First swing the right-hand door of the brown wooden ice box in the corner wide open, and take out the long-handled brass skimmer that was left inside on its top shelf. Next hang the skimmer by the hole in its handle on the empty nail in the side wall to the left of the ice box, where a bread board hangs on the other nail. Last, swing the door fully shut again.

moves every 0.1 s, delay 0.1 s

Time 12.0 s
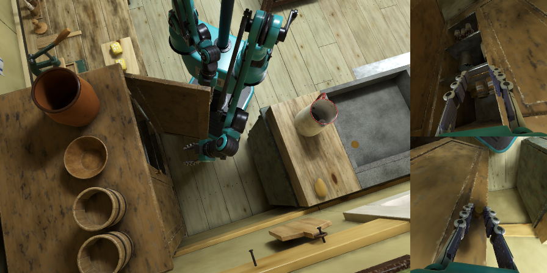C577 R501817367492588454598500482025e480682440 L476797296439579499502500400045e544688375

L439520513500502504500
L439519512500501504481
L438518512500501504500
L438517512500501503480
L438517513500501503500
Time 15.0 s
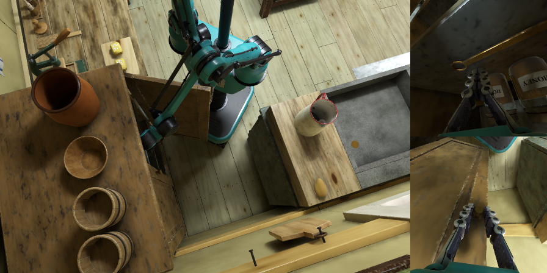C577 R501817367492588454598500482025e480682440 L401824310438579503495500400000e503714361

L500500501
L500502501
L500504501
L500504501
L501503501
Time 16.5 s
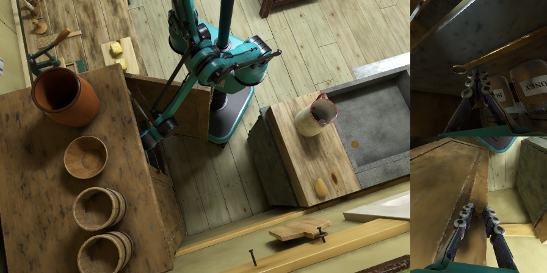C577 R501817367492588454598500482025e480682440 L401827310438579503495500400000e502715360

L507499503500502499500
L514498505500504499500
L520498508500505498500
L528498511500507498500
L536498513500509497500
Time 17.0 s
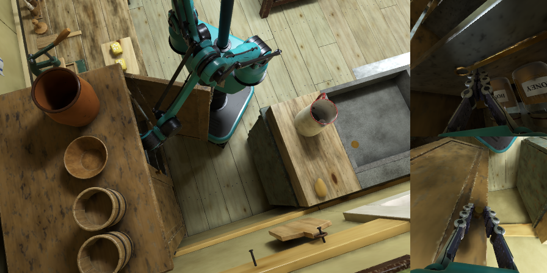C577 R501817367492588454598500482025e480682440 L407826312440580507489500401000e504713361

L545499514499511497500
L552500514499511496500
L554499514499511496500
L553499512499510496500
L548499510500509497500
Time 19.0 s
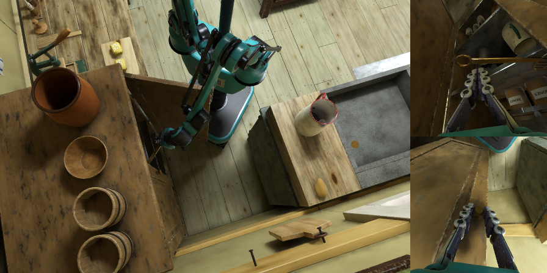C577 R501817367492588454598500482025e480682440 L444822318449585511480500402010e521699365

L492489486500478499500
L492491485499477500510
L493494484499477500500
L493495484500476499505
L492497484500477499500
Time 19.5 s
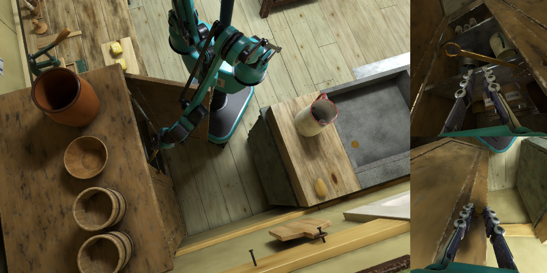C577 R501817367492588454598500482025e480682440 L440819311449586493514500401022e521697369

L492498483500477499505
L492500483499477500500
L492500483500477500500
L493501483500477500500
L493502483500477500500
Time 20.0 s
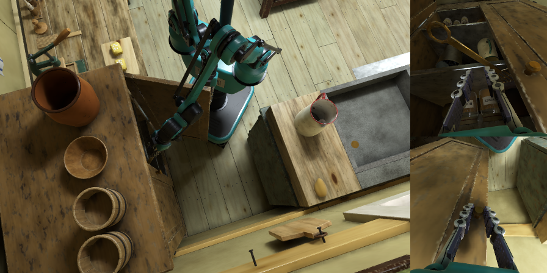C577 R501817367492588454598500482025e480682440 L437819303455586477547501412027e518698370

L493503484499476500500
L493504484499476500500
L493504485499477500500
L493505485500478500500
L494505488500481501500
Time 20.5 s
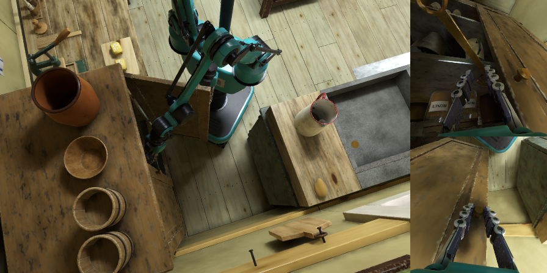C577 R501817367492588454598500482025e480682440 L433822296466586462575500433027e512702369

L495505490499484501500
L497504493499489500500
L498502496499493500500
hold
hold
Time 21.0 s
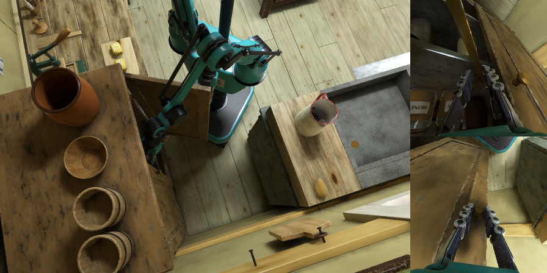C577 R501817367492588454598500482025e480682440 L432824292473586456585500447027e509705368

hold
L501499501
L501501501
L501503500
L501504500
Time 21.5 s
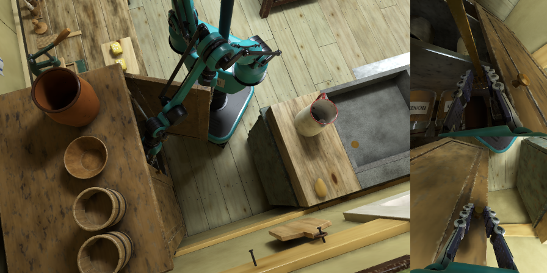C577 R501817367492588454598500482025e480682440 L432825292473586456585500447027e508705368

L500504500
L500504501
L500503501
L500498501
hold
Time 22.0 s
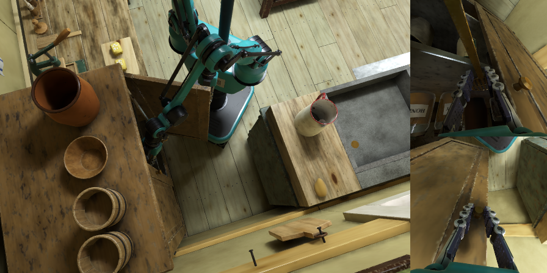C577 R501817367492588454598500482025e480682440 L432826292472585456585500447027e508706367

hold
hold
hold
L501499501
L501499501500500500479
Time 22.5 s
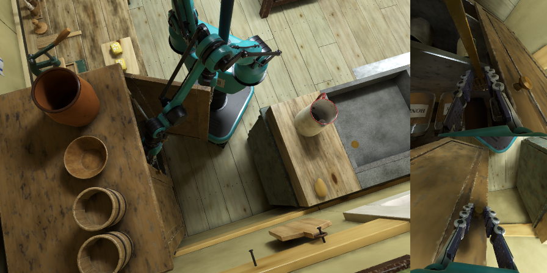C577 R501817367492588454598500482025e480682440 L432826292472586456585500447028e508706367

hold
hold
hold
hold
hold
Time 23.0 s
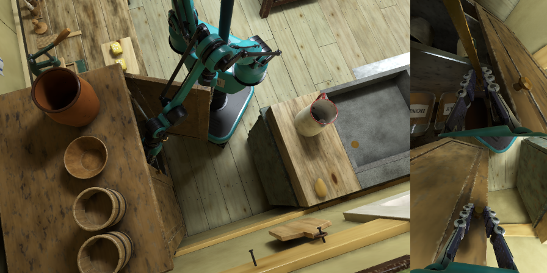C577 R501817367492588454598500482025e480682440 L432826292472586456585500447015e508706367

hold
hold
hold
hold
L502495503500501500500
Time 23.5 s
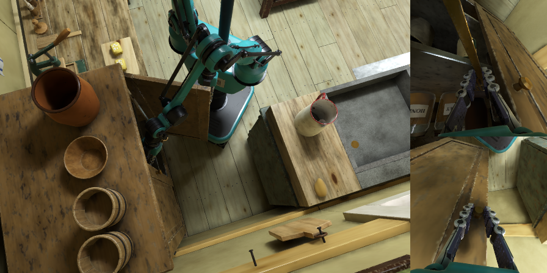C577 R501817367492588454598500482025e480682440 L432826292472586456585500447015e508706367

L503491506500502500500
L505486511501506499500
L506485516501510499500
L509484520502516499500
L511485522502519499500
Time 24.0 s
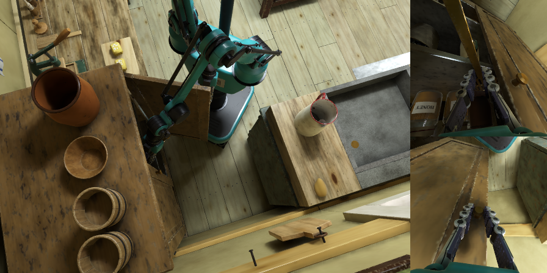C577 R501817367492588454598500482025e480682440 L434822297469587461578500438015e512701370

L514486521502522498500
L515487520502523497500
L516488517502523497500
L517489515502523498500
L521489511501523499500
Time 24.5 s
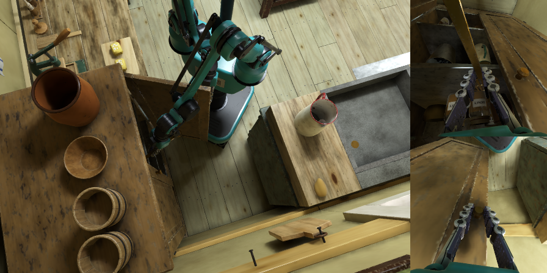C577 R501817367492588454598500482025e480682440 L440817305461589476553500415015e520696373

L525490509500524500500
L531490506499524501500
L539491504499523503500
L550494503498519506500
L559496503498515509500
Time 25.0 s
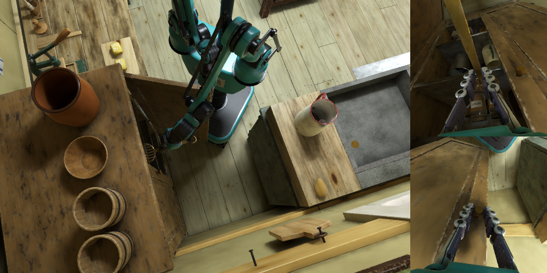C577 R501817367492588454598500482025e480682440 L455813307453588490521500402015e530692373

L565500505497509510500
L566501503495505509500
L564500495492505502500
L560497484488506495500
L553494475487508488500
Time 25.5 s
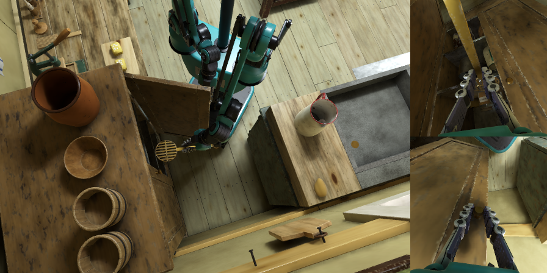C577 R501817367492588454598500482025e480682440 L483813306444582489509493401015e542689373

L547492471487508484500
L542488469487509482500
L539485468487509481500
L537482467488509480500
L534479466488509480500
